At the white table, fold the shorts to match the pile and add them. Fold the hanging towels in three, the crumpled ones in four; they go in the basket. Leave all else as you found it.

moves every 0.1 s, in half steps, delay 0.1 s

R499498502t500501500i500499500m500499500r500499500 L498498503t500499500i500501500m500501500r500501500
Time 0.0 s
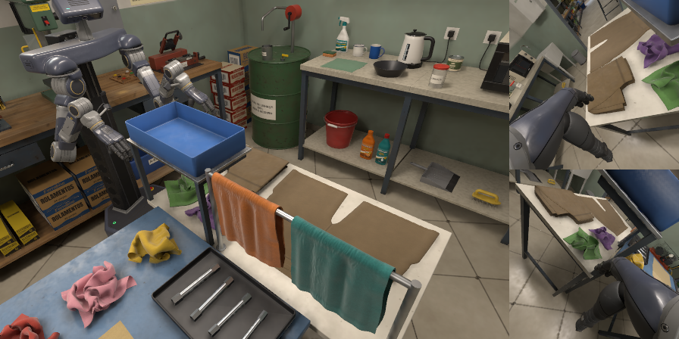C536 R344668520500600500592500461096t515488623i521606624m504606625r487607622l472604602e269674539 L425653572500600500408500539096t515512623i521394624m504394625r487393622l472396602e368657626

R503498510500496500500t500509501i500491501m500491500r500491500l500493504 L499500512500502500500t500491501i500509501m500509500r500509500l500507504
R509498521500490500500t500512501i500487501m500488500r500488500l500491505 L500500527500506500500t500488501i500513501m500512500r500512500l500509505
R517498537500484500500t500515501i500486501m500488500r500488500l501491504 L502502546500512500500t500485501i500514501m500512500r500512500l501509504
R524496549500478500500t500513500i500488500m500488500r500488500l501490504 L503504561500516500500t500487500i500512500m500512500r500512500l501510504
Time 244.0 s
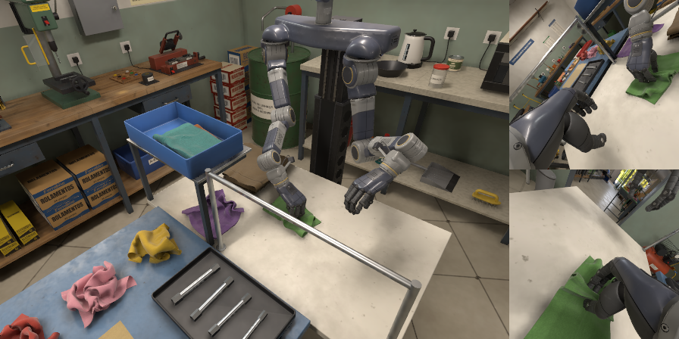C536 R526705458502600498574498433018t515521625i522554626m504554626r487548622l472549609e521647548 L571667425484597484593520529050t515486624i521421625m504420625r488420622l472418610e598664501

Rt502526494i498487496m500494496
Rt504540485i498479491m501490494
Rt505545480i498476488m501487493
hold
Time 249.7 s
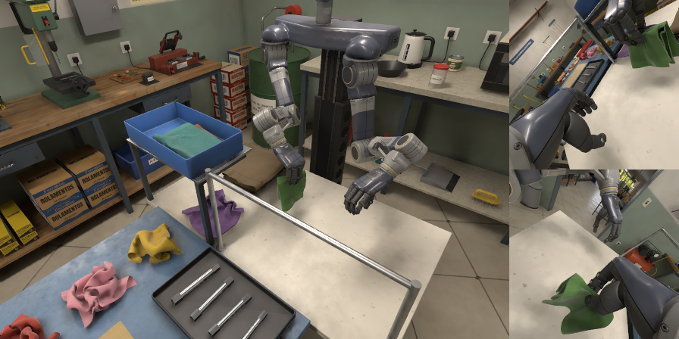C536 R524665463506600494567491426008t514529625i522551626m504552628r487549623l472549609e526646548 L570667425484597484593520529050t515486624i521421625m504420625r488420622l472418610e598664501

R483452527489522492500
R478446531489524492500
R474444533489526492500
R473444534487528491500
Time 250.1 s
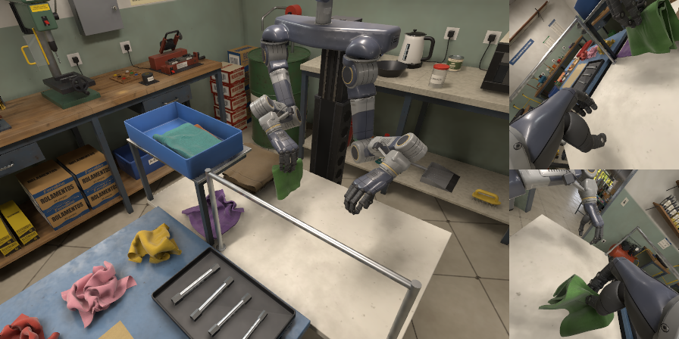C536 R520655468510598484553481417008t513529625i522551626m504553629r487550623l472549609e528650552 L570667425484597484593520529050t515486624i521421625m504420625r488420622l472418610e598664501

R473442534487528493500
R470444535489526495500e510504507
R470446535489524495500r502491495e509500504
R467446535491524496500
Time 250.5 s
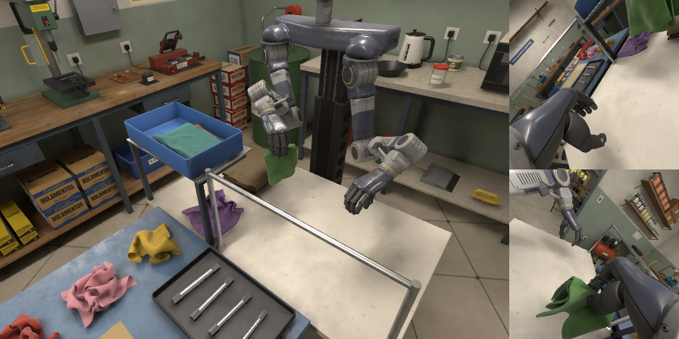C536 R514642474510596473534471411008t511530624i522551626m504554629r486551624l472549609e530652556 L570667425484597484593520529050t515486624i521421625m504420625r488420622l472418610e598664501

R463446537491524499500
R460446538491524499500
R459446539490524497500
R457446543491524499500
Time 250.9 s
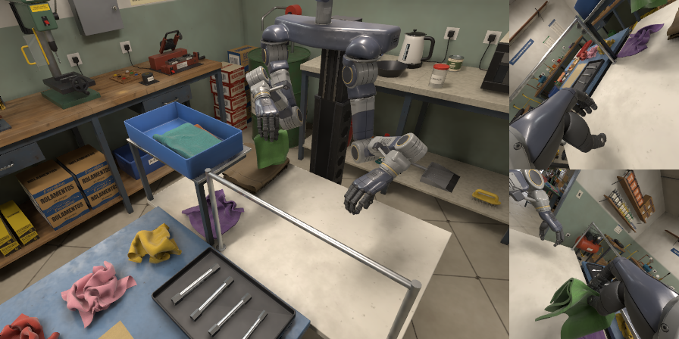C536 R505631482506593465517464408008t510530624i522551626m504554629r486549623l472549609e530652556 L570667425484597484593520529050t515486624i521421625m504420625r488420622l472418610e598663501

R456446544491524499500e498486482
R456448544490524500500e498482479
R454450543493524500500
R451450544493524500500
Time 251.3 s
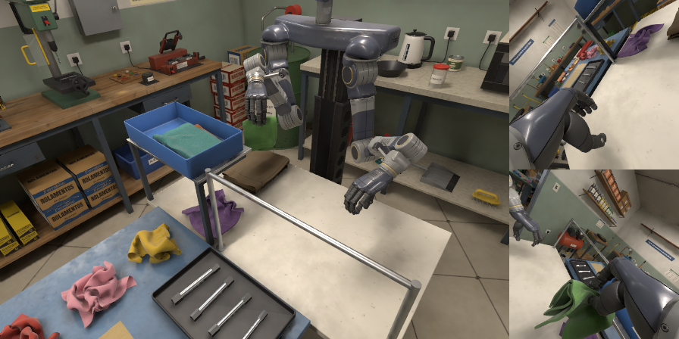C536 R495619491499591458500458409008t508530624i522551626m504555629r486550623l472549609e529649552 L570667425484597484593520529050t515486624i521421625m504420625r488420622l472418610e598663501

R451452544493522500500
R450454545494522501500
R450454545497522500500r503492496
R451454544497520500500
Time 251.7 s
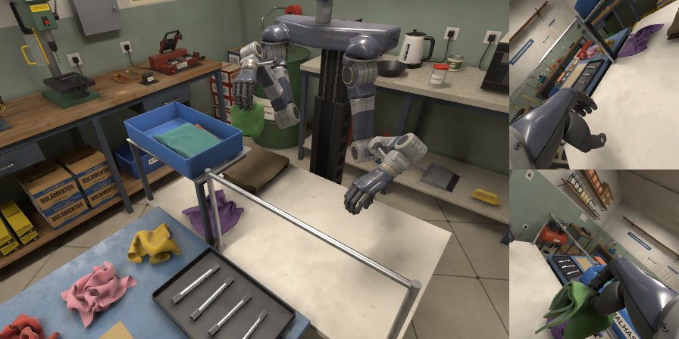C536 R484609500492589454485454413007t507530624i522550626m504555629r486550623l472549609e525644545 L570667425484597484593520529050t515486624i521421625m504420625r488420622l472418610e598663501

R451456541497520500500e468454462
R446454540500522500500r502492496e471444459
R442452539500522500500e492422453
R436452537500520500500e501410454
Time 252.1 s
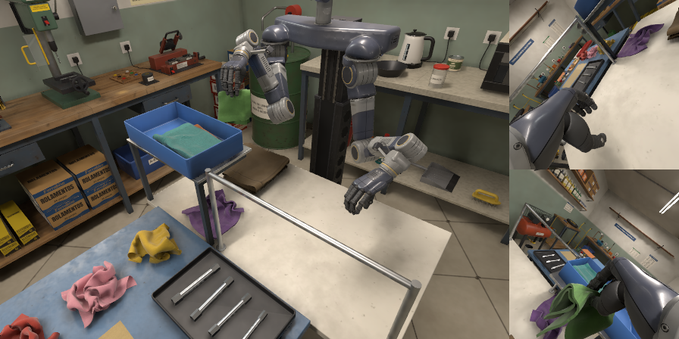C536 R472599508485588456471453417007t506530623i521550626m504555629r487551623l472549609e517633537 L570667425484597484593520529050t515486624i521421625m504420625r488420622l472418610e598664501

R435454535500520500500e491414464
R431456534500520500500e487418471
R429460530500520500500t515544480e496420475
R430466526499520502500e496424485
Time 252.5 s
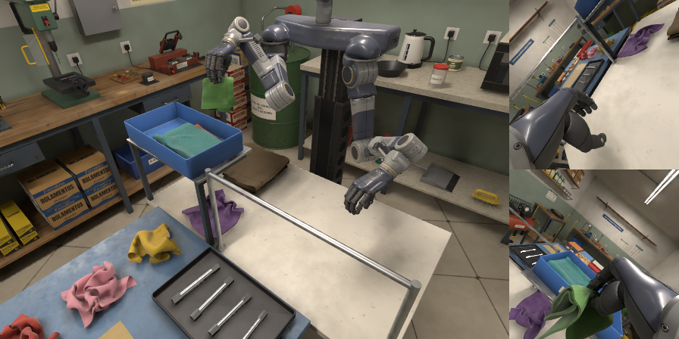C536 R457589515479588458459453422007t504530623i521549625m504555629r487552624l472549610e516614528 L571667425484597484593520529050t515486624i521421625m504420625r488420622l472418610e598663501

R433470521500518503500t515544480e497432490
R436478513502516501500e495448494 L500498503
R438486507500514500500e480474498
R438494500500514500500e469490502
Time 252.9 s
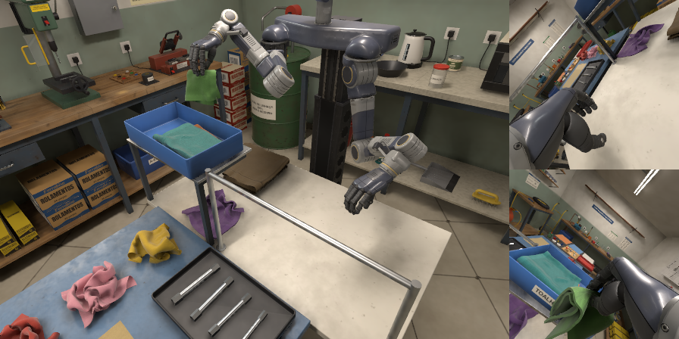C536 R443584519474589462450454427006t503530623i521548625m504554629r487552624l472549610e514598525 L571667425484597484593520529050t515486624i521421625m504420625r488420622l472418610e598663501

R434498492503512500500e466496503
R432500481505510496500e463496503
R430500471506510495500e459492505
R430502467507508493500e462490505
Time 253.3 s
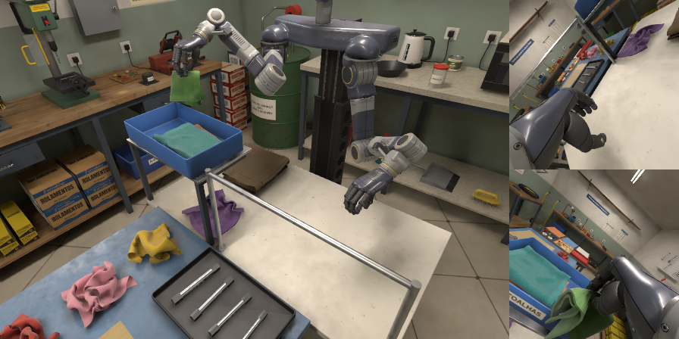C536 R428583516473591467443458430006t503530623i521548625m505554629r487553624l472549610e507596526 L570667425484597484593520529050t515486624i521421625m504420625r488420622l472418610e598663501

R436502466509506494500
R450502471506506495500
R464502479505504496500
R481500489
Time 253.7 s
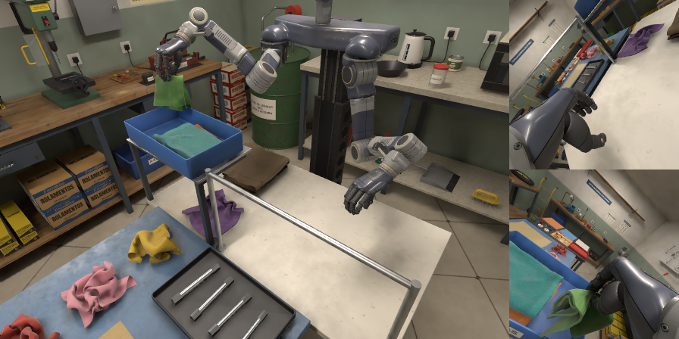C536 R415584508477594474438465430006t502530623i521547625m505554629r487552624l472549610e498594527 L570667425484597484593520529050t515486624i521421625m504420625r488420622l472418610e598663501

R496498499500502500500
Rt517545479
hold
hold
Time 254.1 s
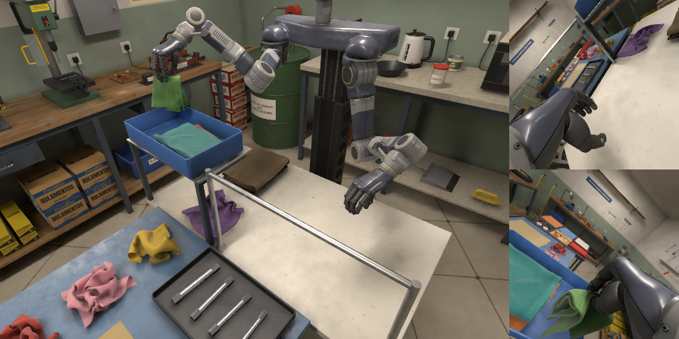C536 R414584507477594475437466430006t502529623i521547624m505554629r487552624l472549610e497593527 L570667425484597484593520529050t515486624i521421625m504420625r488420622l472418610e598663501

hold
hold
hold
hold
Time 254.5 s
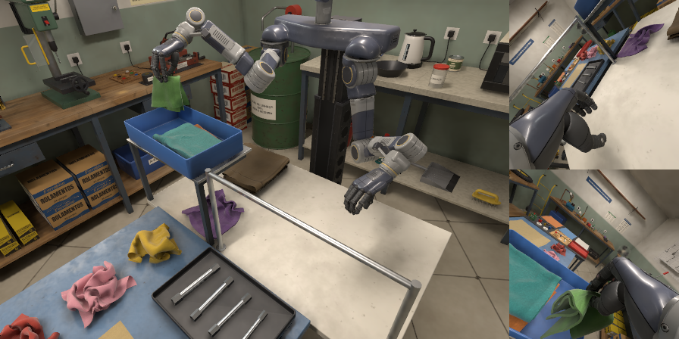C536 R414584507477594475437466430006t502529623i521547624m505554629r487552624l472549610e497593527 L570667425484597484593520529050t515486624i521421625m504420625r488420622l472418610e598663501

hold
hold
hold
hold
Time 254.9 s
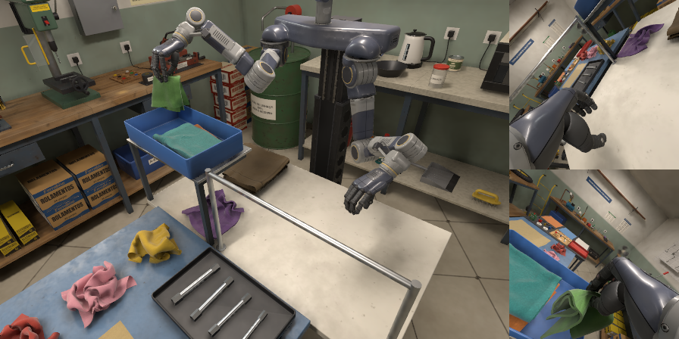C536 R414584507477594475437466430006t502529623i521547624m505554629r487552624l472549610e497593527 L570667425484597484593520529050t515486624i521421625m504420625r488420622l472418610e598663501

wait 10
R497504500501500498500
R494512495502500497500
R490518493504500495500
R489522492505500496500
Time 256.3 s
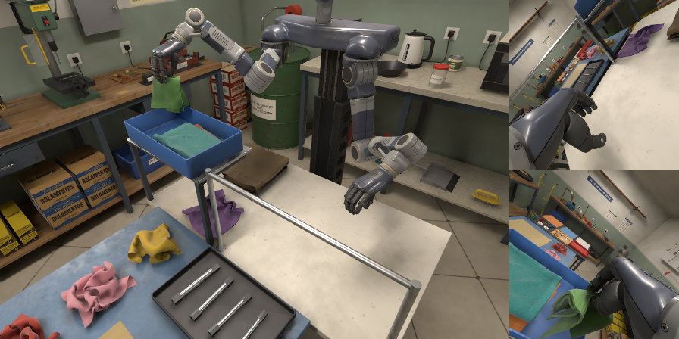C536 R413586507478594476437467430006t502529623i521547624m505554629r487552624l472549610e496594528 L570667425484597484593520529050t515486624i521421625m504420625r488420622l472418610e598663501

R489526492505500496500
R492530494506500495500
R497532498507500493500
R499532502507502493500
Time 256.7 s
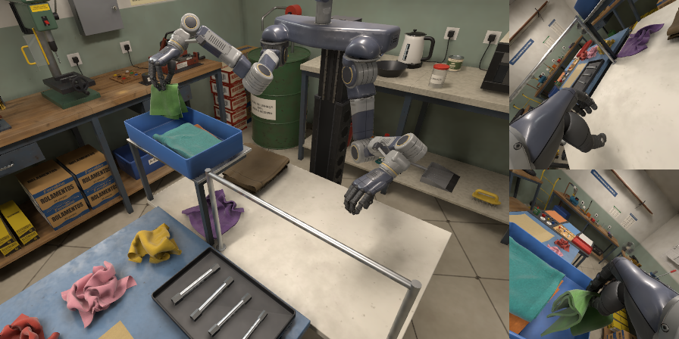C536 R411592504482596480436472428006t502529623i521546624m505553629r487552624l472549610e495596528 L570667425484597484593520529050t515486624i521421625m504420625r488420622l472418610e598663501

R498534503507502493500e500508500
R498534503507500493500
R500530500507500493500r501491496
R499530502507500493500t517546479
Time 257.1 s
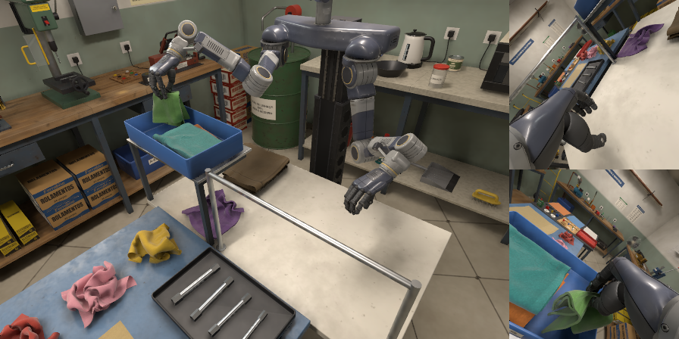C536 R411599504487598485434480427006t502529624i521546624m505553628r487552623l472549610e494598528 L570667425484597484593520529050t515486624i521421625m504420625r488420622l472418610e598664501

R494528498507500493500
R489524492510500493500
R485520484510500493500
R480518480507500493500
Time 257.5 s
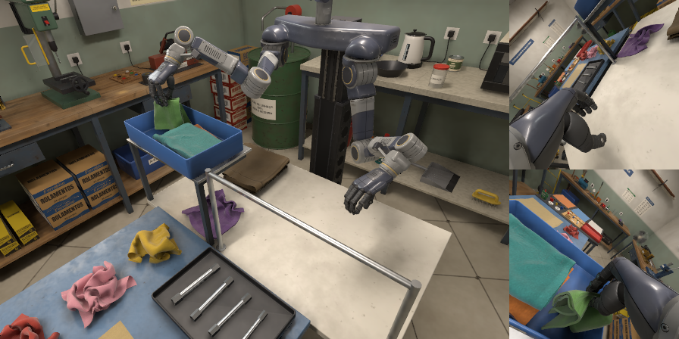C536 R409606503492599492434489426006t502528624i521546624m505553628r487551623l472549610e492599529 L570667425484597484593520529050t515486624i521421625m504420625r488420622l472418610e598664501

R480520480506500495500
R480522480
R481522482501500498500
R485522484501500498500
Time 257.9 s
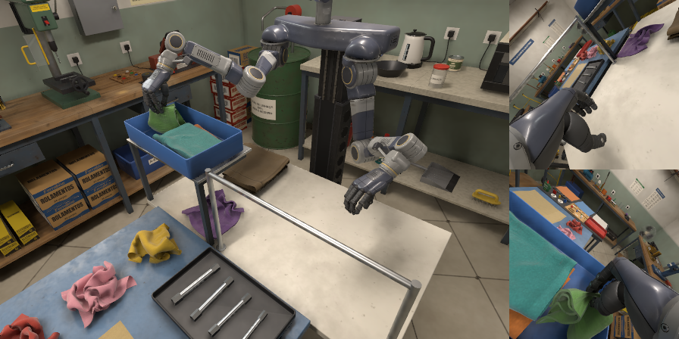C536 R405610498496600496434495425006t502528624i521545624m505553628r487551623l472549610e488599531 L570667425484597484593520529050t515486624i521421625m504420625r488420622l472418610e598664501

R483522485501500498500
R483524485
R485524487
R487524488e495502504
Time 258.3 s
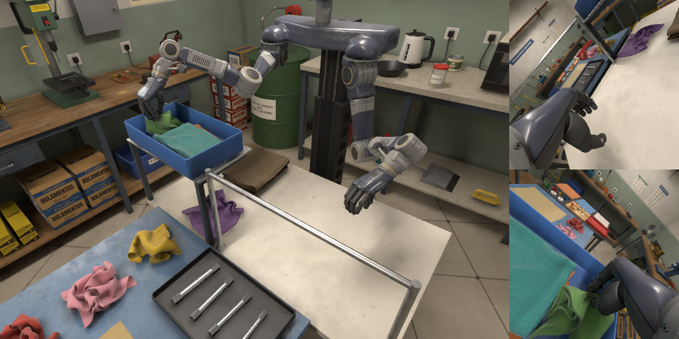C536 R401616494498600497434496425006t502528624i521545624m505552628r487551623l472549610e485600532 L570667425484597484593520529050t515486624i521421625m504420625r488420622l472418610e598664501

R488526489
R490528490499502502500
R493528493498500503500
R494526495496500502500
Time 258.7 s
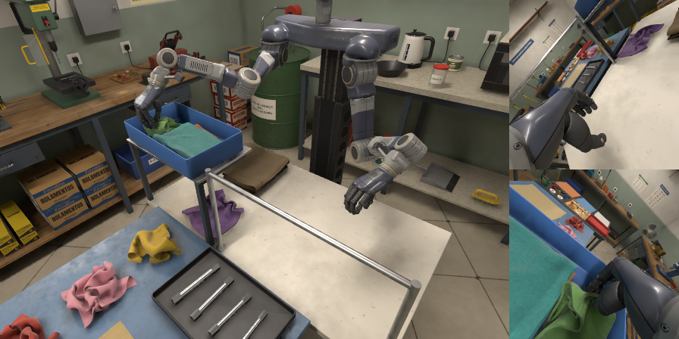C536 R398622491497600497433496426006t502528624i521545624m505552628r487551623l472549610e484601533 L570667425484597484593520529050t515486624i521421625m504420625r488420622l472418610e598663501

R495520496
R497516498499500502500
R497510500499500502500
hold
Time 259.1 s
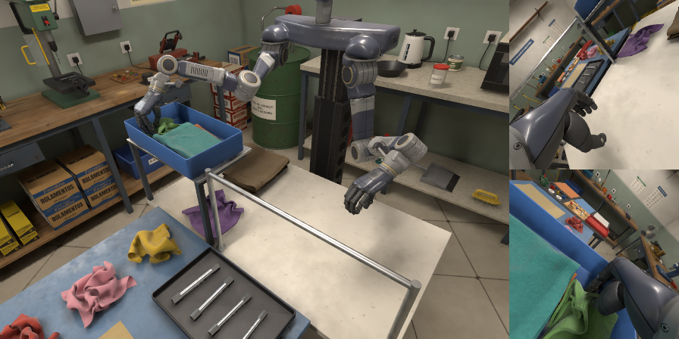C536 R397626489496600495433493426006t502528624i521545624m505553628r487551623l472549610e484604533 L571667425484597484593520529050t515486624i521421625m504420625r488420622l472418610e598663501

hold
hold
hold
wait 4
R504494505
